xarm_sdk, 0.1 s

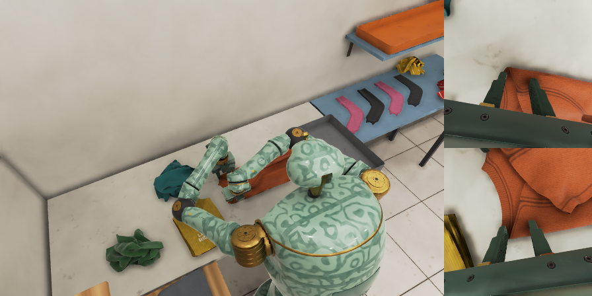R 422 151 831, 26 -4 -96, -1 -100 4, 35. L 554 145 829, 1 -4 -100, 0 -100 4, 37. Base. Camera -184 418 1914, 62 -23 -75, -42 -91 -6
right.set_servo_cartesian([421.9, 151.2, 830.8, 177.4, -15.2, 0.3])
right.set_gripper_position(269)
left.set_servo_cartesian([553.6, 145.5, 829.3, 177.4, -0.4, 0.0])
left.set_gripper_position(289)
base.move(0.0, 0.0, 0.0)

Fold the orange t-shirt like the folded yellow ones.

right.set_servo_cartesian([421.8, 150.6, 828.2, 177.5, -15.2, 0.3])
left.set_servo_cartesian([554.2, 145.6, 826.6, 177.5, -0.4, 0.0])
